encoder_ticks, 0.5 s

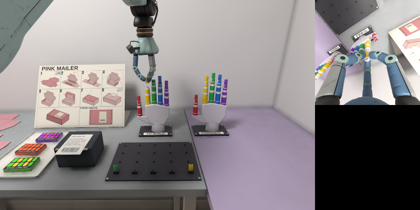R joints -13 34 67 -2 70 -47, 578 127 238, 1 0 -100, 50 87 0, 10, tips 0 -13 145, 11 6 145, -12 7 146. Torso joints 258. Base. Camera -16 -276 400, 80 48 -36, 51 -86 -3
1905,2438,2809,2023,2845,1511,10,0,-13,145,11,6,145,-12,7,146,258,0,0,2048

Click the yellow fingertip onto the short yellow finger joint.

1899,2435,2842,2006,2805,1531,0,0,2,137,-8,-4,133,7,-4,133,258,0,0,2048
